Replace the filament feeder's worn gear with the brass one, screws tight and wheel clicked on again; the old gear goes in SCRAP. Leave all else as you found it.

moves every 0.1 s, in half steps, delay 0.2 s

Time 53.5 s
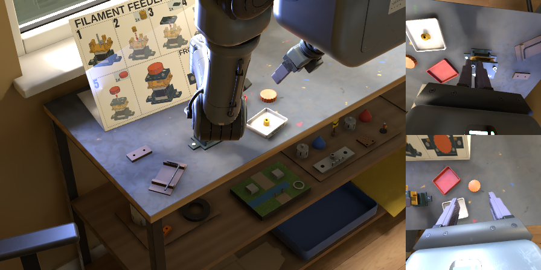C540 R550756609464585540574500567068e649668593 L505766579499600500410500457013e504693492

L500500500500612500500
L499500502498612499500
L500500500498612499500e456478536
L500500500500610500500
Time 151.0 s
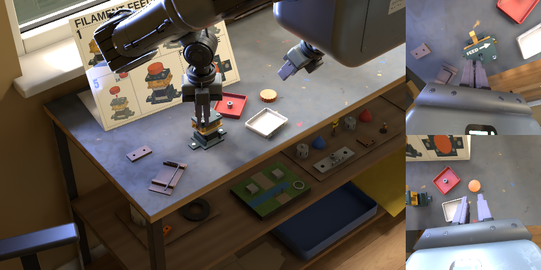C540 R550757609464584540575500567022e652672585 L496766572500600500600500493007e463667512

L499498502502614501500
L499500502502614501500
L499498502500614500500
L499498502500606500510
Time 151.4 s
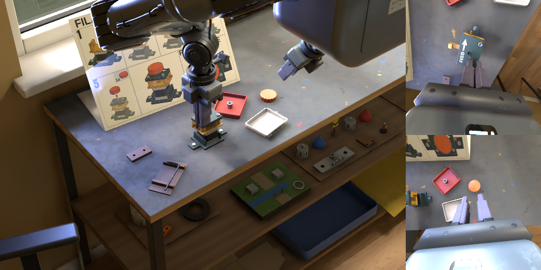C540 R550756609464584540575500567022e652672585 L496766572500600500559500419007e460660518

L500498500500576500506
L500498500500544500500
L500498500500520500500
hold
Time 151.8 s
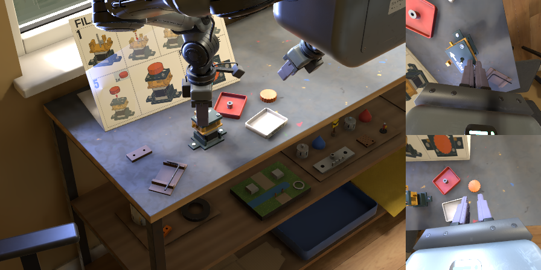C540 R550756609464584540575500567022e652672585 L496766572500600500496500400007e460653523

hold
hold
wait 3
L500502500500476500500
L500502500500448500500
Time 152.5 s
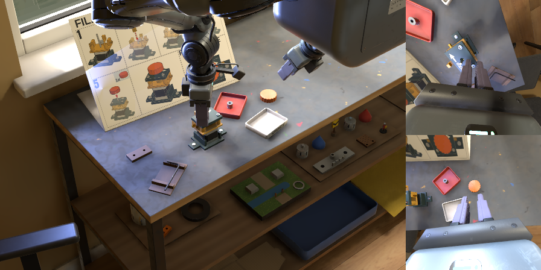C540 R550756609464584540575500567022e652672585 L496765572500600500490500400013e460652524

L500500500500420500500e501530477
L500500500500398500500
L500500500500390500500
L500500500500388500500
